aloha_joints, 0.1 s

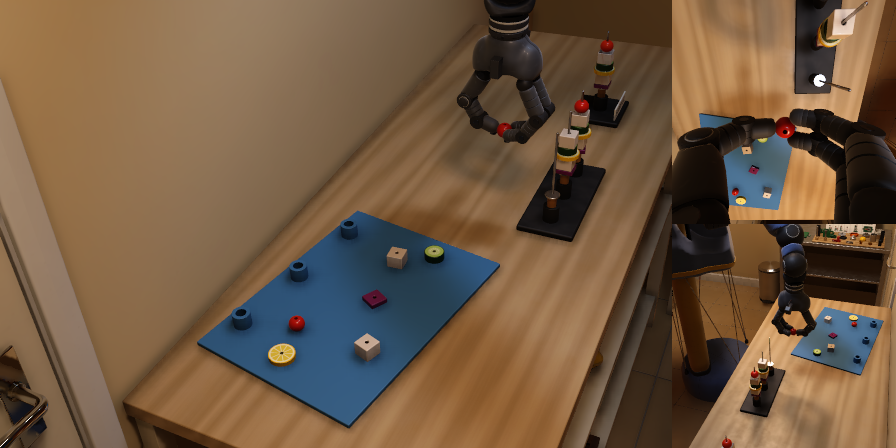R joints 8 135 -70 95 -29 40 -56, 216 -1009 192, 0 0 -100, -79 61 0, 14, tips 0 -20 159, 15 16 160, -15 15 160. Torso joints 672. Base. Camera 546 177 897, -3 -81 -58, -99 9 -8
[0.133, 2.364, -1.214, 1.656, -0.499, 0.701, -0.981, 0.09, 0.000, -0.020, 0.159, 0.015, 0.016, 0.160, -0.015, 0.015, 0.160, 0.672, 0.000, 0.000, 0.000]

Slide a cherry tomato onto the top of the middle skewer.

[0.151, 2.374, -1.302, 1.612, -0.467, 0.750, -1.069, 0.00, 0.000, -0.018, 0.158, 0.015, 0.014, 0.160, -0.015, 0.013, 0.159, 0.672, 0.000, 0.000, 0.000]
